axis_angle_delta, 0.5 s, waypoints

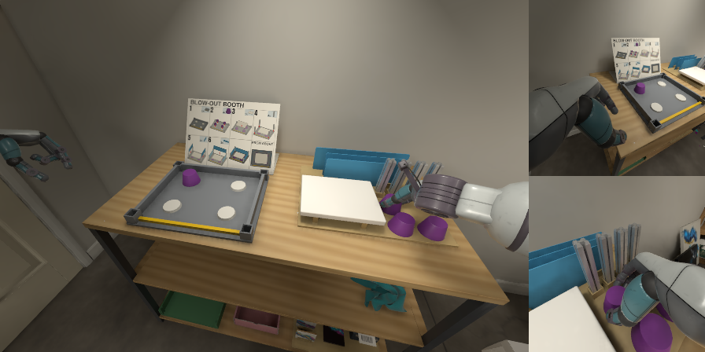R 687 -530 46, 52 16 -84, 29 -96 0, 52, tips 21 21 153, 30 91 154, 6 95 154. L 825 523 189, -28 -50 -82, -88 48 1, 25, tips 21 -26 154, 22 -90 155, 9 -54 93. Base. Head -9 36. Camera 233 -13 533, 80 -12 -59, -15 -99 0

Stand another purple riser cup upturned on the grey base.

right position: -0.1 0.6 3.3; rotation: -0.26 0.92 0.29 0.5; gripper: 3.7; thumb: 0.0 0.8 -0.1; index: 0.0 -0.5 -0.1; middle: 0.0 -0.4 -0.1
left position: 0.0 0.0 0.0; gripper: 2.6; thumb: 0.0 0.0 0.0; index: 0.0 0.0 0.0; middle: 0.0 0.0 0.0
base: 0.1 0.0 0.0
head: -0.1 0.0
